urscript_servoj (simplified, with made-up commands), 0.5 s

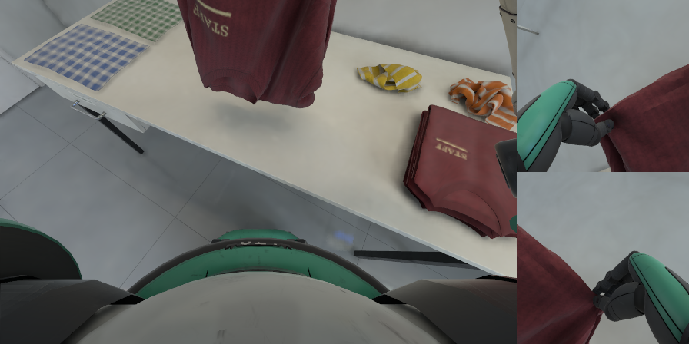R joints 62 47 -36 137 11 -70 54, 530 -104 1206, 82 17 -54, 53 11 84, 0, tips 16 39 123, 22 50 125, 3 45 125, -12 47 122, -28 49 109. L joints 146 64 -120 136 14 -49 99, 532 107 1209, 80 -24 -55, -52 16 -84, 2, tips 19 -43 123, 25 -61 126, 3 -60 126, -13 -55 123, -28 -55 109. Torso joints 225. Base. Head 0 57. Camera 130 0 1251, 41 0 -91, 0 -100 0
right: servoj([1.0881, 0.8120, -0.6221, 2.3973, 0.1913, -1.2154, 0.9435])
right: rq_move(255)
right: set_thumb([0.016, 0.039, 0.123])
right: set_index([0.022, 0.050, 0.125])
right: set_middle([0.003, 0.045, 0.125])
right: set_ring([-0.012, 0.047, 0.122])
right: set_little([-0.028, 0.049, 0.109])
left: servoj([2.5417, 1.1214, -2.0983, 2.3759, 0.2421, -0.8639, 1.7255])
left: rq_move(249)
left: set_thumb([0.019, -0.043, 0.123])
left: set_index([0.025, -0.061, 0.126])
left: set_middle([0.003, -0.060, 0.126])
left: set_ring([-0.013, -0.055, 0.123])
left: set_little([-0.028, -0.055, 0.109])
set_torso([0.225])
set_base([0.000, 0.000, 0.0000])
set_head([-0.0006, 1.0016])

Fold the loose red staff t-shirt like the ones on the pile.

right: servoj([1.0894, 0.8116, -0.6217, 2.3988, 0.1918, -1.2177, 0.9429])
right: set_thumb([0.019, 0.070, 0.108])
right: set_index([0.018, 0.028, 0.115])
right: set_middle([0.005, 0.037, 0.120])
right: set_little([-0.028, 0.048, 0.109])
left: servoj([2.5431, 1.1254, -2.0984, 2.3788, 0.2411, -0.8641, 1.7246])
left: rq_move(255)
left: set_thumb([0.019, -0.074, 0.107])
left: set_index([0.020, -0.040, 0.117])
left: set_middle([0.004, -0.049, 0.121])
left: set_ring([-0.013, -0.053, 0.122])
set_base([-0.081, -0.089, -0.1203])
set_head([-0.0006, 1.0003])
